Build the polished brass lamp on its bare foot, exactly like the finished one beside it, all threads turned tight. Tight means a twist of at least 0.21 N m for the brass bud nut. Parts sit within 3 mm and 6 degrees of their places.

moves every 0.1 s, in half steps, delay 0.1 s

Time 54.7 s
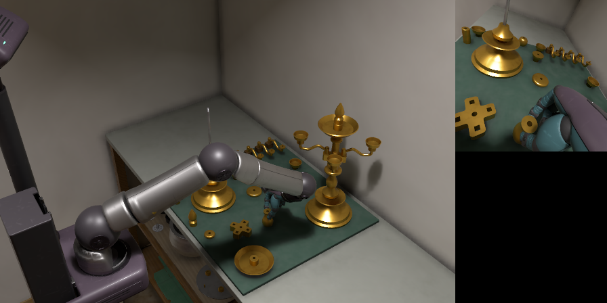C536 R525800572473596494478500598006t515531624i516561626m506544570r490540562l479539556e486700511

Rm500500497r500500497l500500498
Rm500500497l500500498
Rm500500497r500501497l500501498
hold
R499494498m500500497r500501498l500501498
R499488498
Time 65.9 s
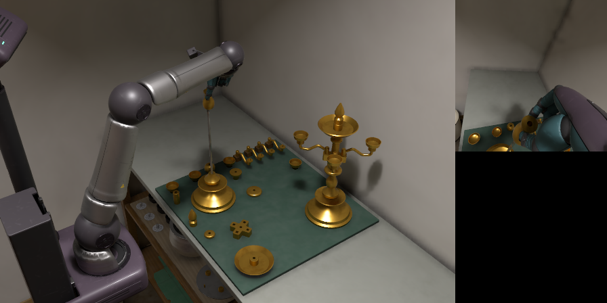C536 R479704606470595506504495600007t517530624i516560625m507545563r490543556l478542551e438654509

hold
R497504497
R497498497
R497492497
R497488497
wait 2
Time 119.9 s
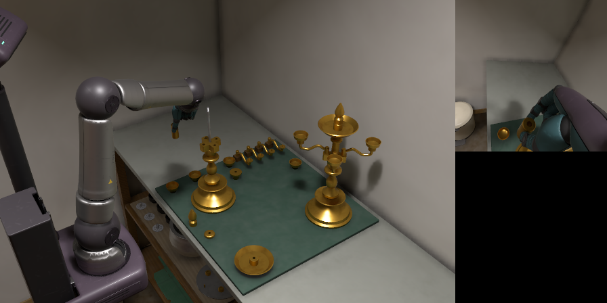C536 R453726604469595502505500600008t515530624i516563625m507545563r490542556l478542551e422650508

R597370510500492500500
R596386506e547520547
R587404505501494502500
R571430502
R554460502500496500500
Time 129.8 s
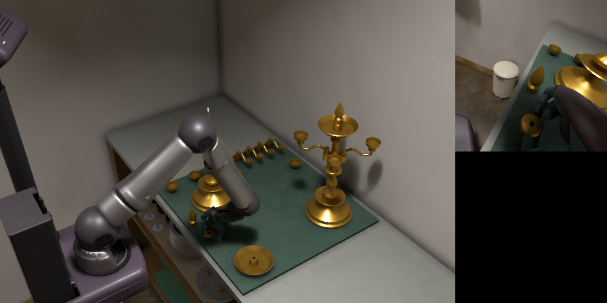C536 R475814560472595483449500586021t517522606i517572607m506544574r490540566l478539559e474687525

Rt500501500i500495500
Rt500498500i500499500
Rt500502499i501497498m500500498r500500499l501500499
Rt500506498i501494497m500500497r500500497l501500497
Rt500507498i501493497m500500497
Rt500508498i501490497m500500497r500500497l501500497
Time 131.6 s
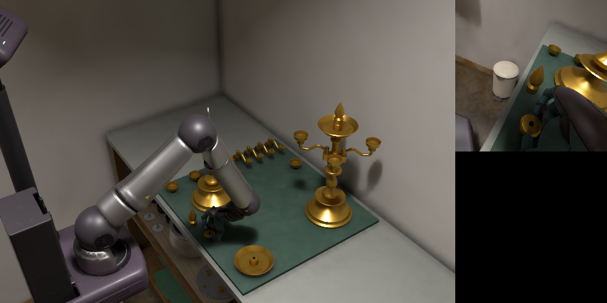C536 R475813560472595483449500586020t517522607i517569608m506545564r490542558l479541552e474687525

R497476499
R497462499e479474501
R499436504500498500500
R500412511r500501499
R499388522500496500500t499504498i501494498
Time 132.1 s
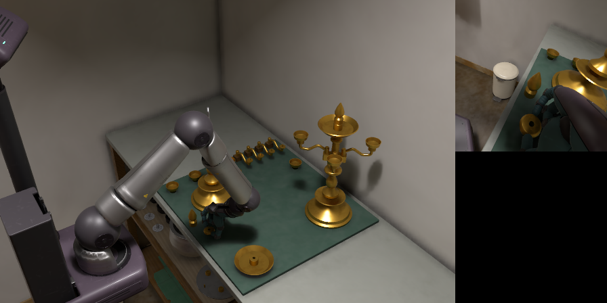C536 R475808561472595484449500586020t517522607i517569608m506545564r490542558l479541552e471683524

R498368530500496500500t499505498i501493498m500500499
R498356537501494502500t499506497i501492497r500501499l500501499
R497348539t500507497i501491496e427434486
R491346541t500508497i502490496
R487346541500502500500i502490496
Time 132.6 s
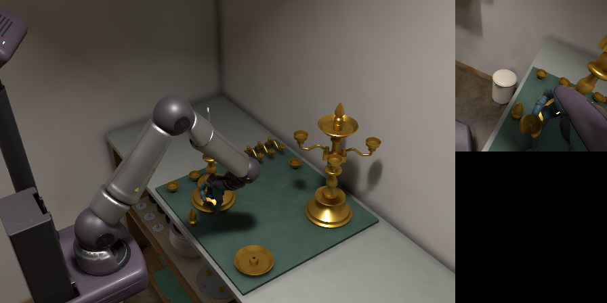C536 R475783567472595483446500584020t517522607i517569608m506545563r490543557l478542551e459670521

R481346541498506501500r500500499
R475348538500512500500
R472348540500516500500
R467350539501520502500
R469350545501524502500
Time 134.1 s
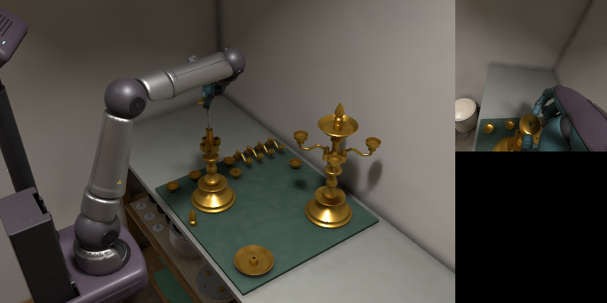C536 R475710603467594497492500600020t517522607i517569608m506545563r490543556l478542551e435655516

R508526512
R503524503
hold
hold
hold
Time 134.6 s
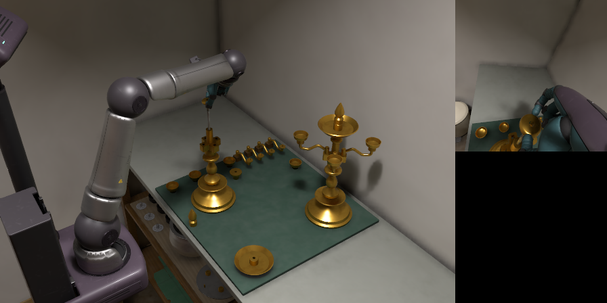C536 R477713607467594500498500600020t517522607i517569608m506545563r490543556l478542551e436656518

hold
hold
hold
hold
R500498494
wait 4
R499506496501500502500
R498514494
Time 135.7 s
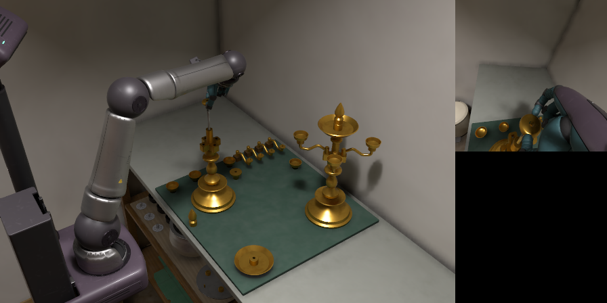C536 R477714607467595500498500600020t517522607i517569608m506545563r490543556l478542551e435656518

R500520494
R501518496
R499516496
R499516496
hold
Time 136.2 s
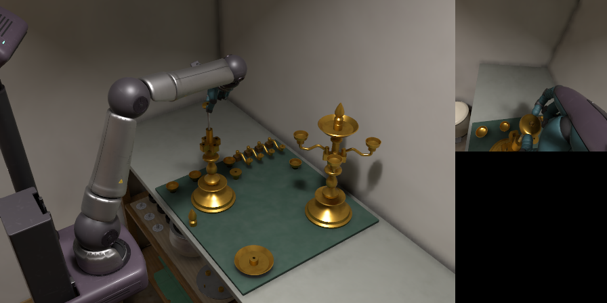C536 R477717607467594500498500600020t517522607i517569608m506545563r490543556l478542551e436656518

hold
hold
hold
R499512498
R499526498
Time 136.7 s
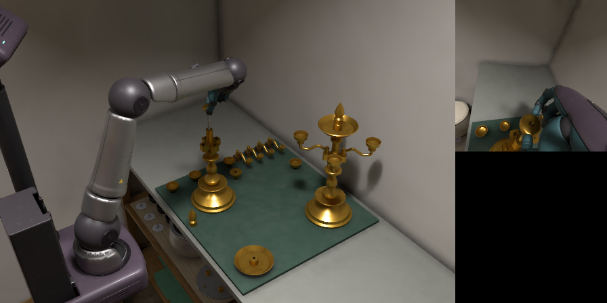C536 R477719607467594500498500600020t517522607i517569608m506545563r490543556l478542551e436656518

R499542496
R499550496
R499562496
R499568496
R499564496
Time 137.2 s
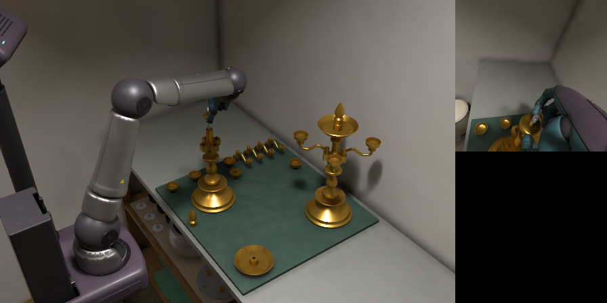C536 R477728607466594500498500600020t517522607i517569608m506545563r490543556l478542551e438657519

R501552496
R501536496500500500500
R501526496
R499516496
hold
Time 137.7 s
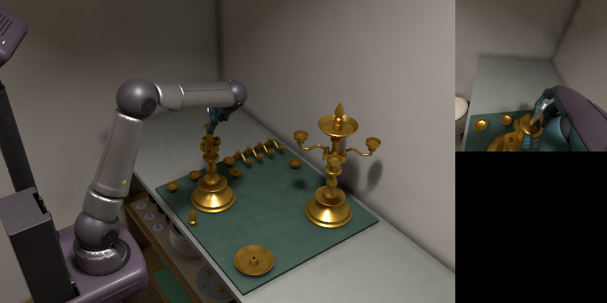C536 R477737607466594500498500600020t517522607i517569608m506545563r490543556l478542551e440658521

hold
hold
Rt500508498i501491499
Rt501502506i499500509m500500501r500500501
Rt501490515i497518517m500499505r500499502l501499501
Rt499476516i497530514m500500507r500499503l500499501
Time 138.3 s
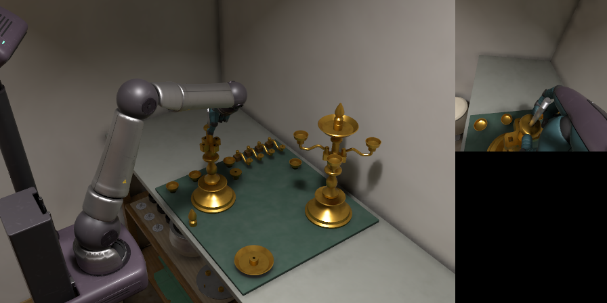C536 R477738607466594500498500600020t517522611i516571615m506545564r490543556l478542551e440659521

Rt497470510i499528506m500501507r500498507l501497505
Rt500477502i501515500m500500506r500499505l500498504
Rt499489499i501507499m500499504l500499503
Rt499495499i500504499r500500502l500500502
Ri500502499r500500502
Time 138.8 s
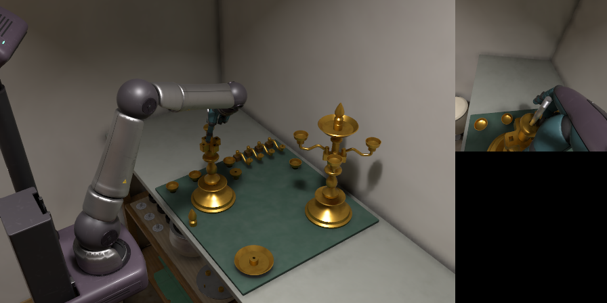C536 R477738607466594500498500600069t516490624i515604624m506544574r490541563l478539556e440659521

R508492497t499511501i500489501r500499503l501500503
R523480498t500516501i500488501
R545464501500502500500t500514500i500488500
R564448507500508500500t500511500i500489500l500500501
R571448519500518500500t500504500i500494500
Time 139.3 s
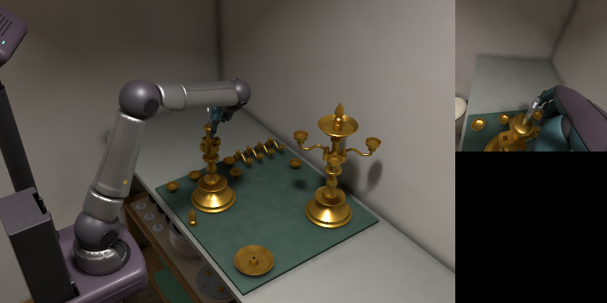C536 R481735607466594500499500600047t515505624i515590625m506543574r490540566l479539559e441659521

R563460539500534500500t501514500i501485500m500500498r500501498l500500499
R551476560500548500500t500504500i500497500m500500501r500501500l501500500
R540490577499560498500t501514499i501488499m500500498r500501498l500500499e479510542
R535500585501568497500t500496500i500505500m500500501r500500501l500500501
R530508589501572496500
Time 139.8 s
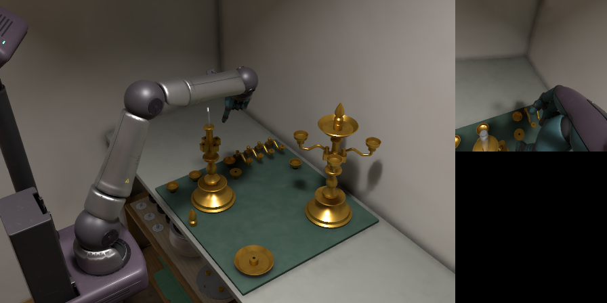C536 R493729617467594508525501597026t516518624i516576625m506544573r490541565l479539559e443662526

R527514588501574496500t499492500
R523522583499576496500
R519534576499576498500
R512546570501576497500
R507558561501574496500
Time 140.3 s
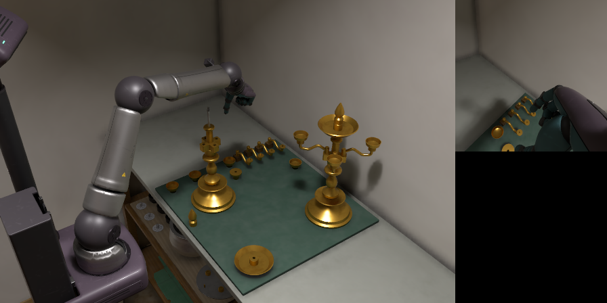C536 R498734635476595521569502572038t515510624i515583626m506543574r490540566l479539560e435666538

R502572552499574496500
R495586544499574496500
R491600533499574496500
R487608522499574496500
R484612508499574496500e408620592
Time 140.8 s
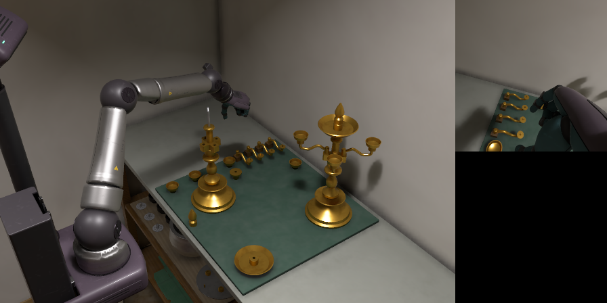C536 R499752646491595529597501526038t515510624i515583626m506543574r490540566l479539560e417681559

R482612492499576496500e412626582
R484610474497576497500e424624565
R485608452497574499500e435612551
R487608428497572499500
R491610422497564499500
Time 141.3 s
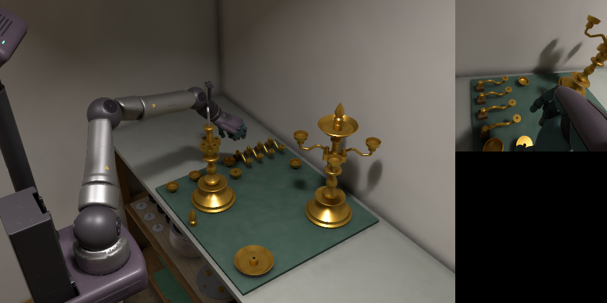C536 R497772642505596528598501480038t515510624i515583626m506543574r490540566l479539560e404699570

R497612433498554501500
R502604457498538501500
R506588481
R504562494
R503534497500504500500
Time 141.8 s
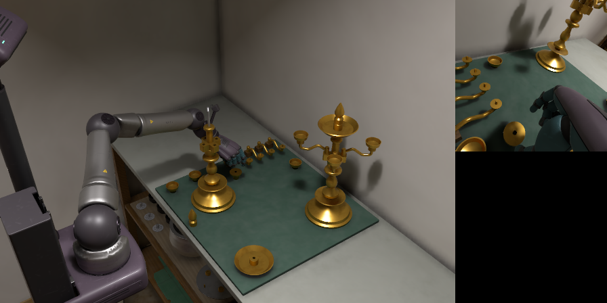C536 R497793633513596524588500452038t515510624i515583626m506543574r490540566l479539560e400715575

R501514497
hold
hold
hold
R501512502
R505528507
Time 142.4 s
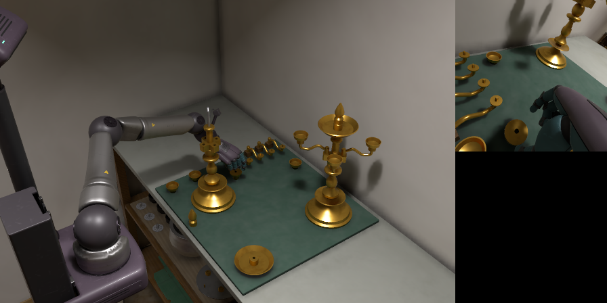C536 R497796633513596524587500451038t515510624i515583626m506543574r490540566l479539560e401718576

R505540509
R506544511
R505538509
R504532505
hold
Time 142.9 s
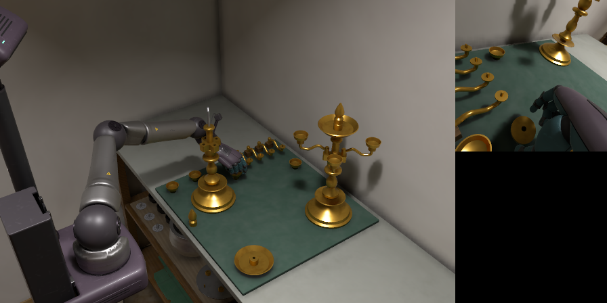C536 R498803635513596524587500451038t515510624i515583626m506543574r490540566l479539560e404724577

R500510500500500500500
R499502498
hold
hold
Rt500506500i500495500
hold
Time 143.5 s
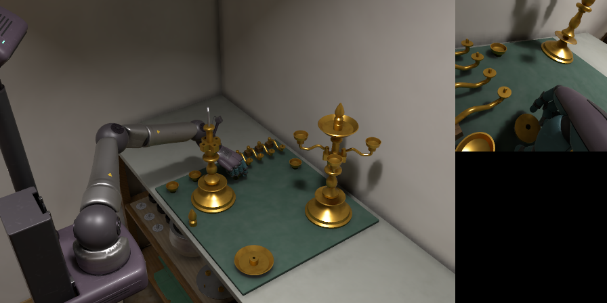C536 R498805635513596524587500451038t515510624i515583626m506543574r490540566l479539560e404726577

hold
Rt500504500i499495500
Ri499495500
Rt500499500i500495500
Rt500498500i500494500
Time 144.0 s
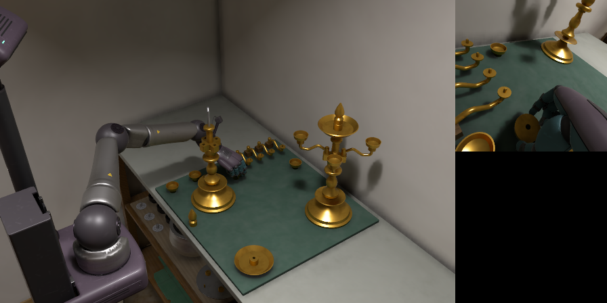C536 R498805635513596524587500451028t515517624i515576626m506543574r490540566l479539560e404726577

Rt500501500i500498500
Rt501507500i501494499m500500499r500500499l500500499
Rt501512499i502490498m500500497r500500497l500500497
Rt501514498i502487497l501500497
Ri501487497m500500497r500500497
Rt501514498i501486497m500500497r500500497l501501498
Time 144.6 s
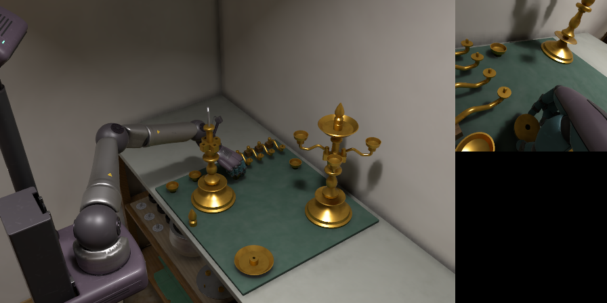C536 R498805635513596524587500451025t515518624i516572625m506543571r490540563l479539557e404726577

Rm500500497l501500498
Rm500500497r500500497l500500498
Rm500500497l500500498
Rm500500497r500500497l500500498
hold
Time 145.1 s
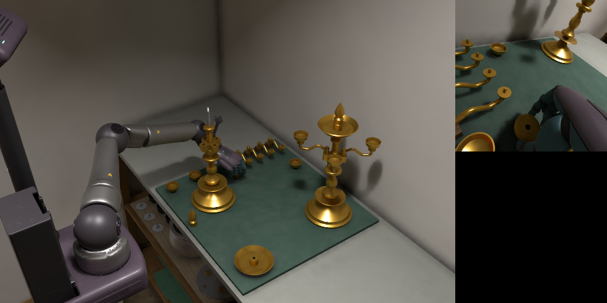C536 R499805635513596524587500451025t515518625i515572625m506544567r490540560l479540554e405726577

R499494498m500501498r500501498l500501498
R499488498
R499472498
R499452498500498500500m500501499r499501499l500501499
R496424501500490500500
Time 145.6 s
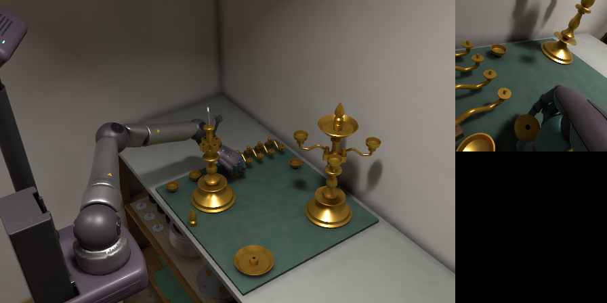C536 R499804635513596524587500451026t515518625i515572625m506545564r491541557l479541552e404725577

R492398507500480500500
R485372516500464500500r500502499
R480352522500450500500e484386467
R478340521500442500500e490372455
R478332516500438500500e500366445
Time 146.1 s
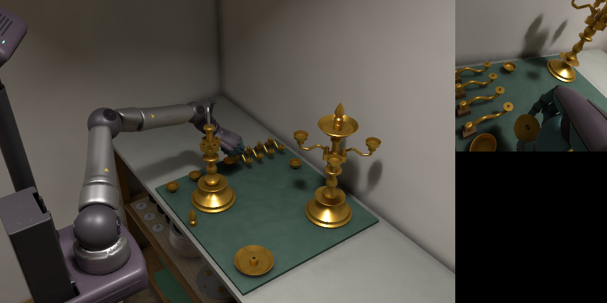C536 R496782639508596526595500470026t515518625i515572625m506545563r490543556l478542551e402710574

R478330504502438499500
R480330490502440499500
R481332471502444499500
R480334456500446500500
R480336443500448500500
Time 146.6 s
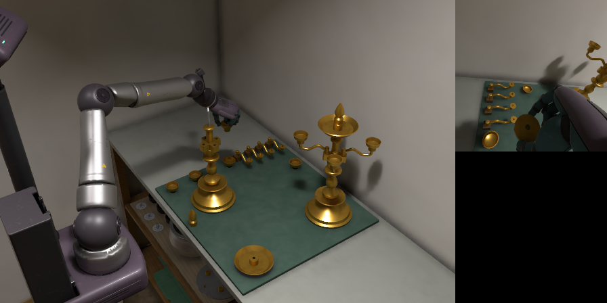C536 R492750638497596527600500510026t515518625i515572625m506545563r490543556l478541551e403682561

R477340434500448500500
R472346423500448500500
R467354414500446500500
R463362407500446500500
R462374405500448500500
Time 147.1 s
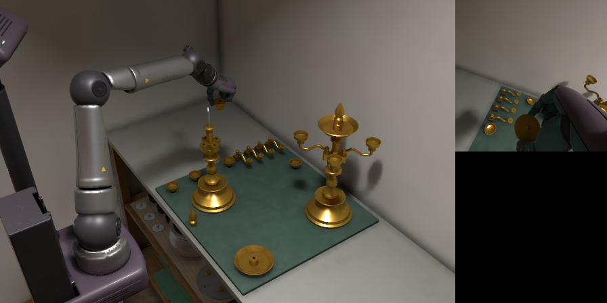C536 R486720625488596524590500544026t515518625i515572625m506545563r490543556l478541551e408660536

R464392411500452500500
R468412422501460502500
R473444437501468502500
R479474452501476502500
R487504469500484500500
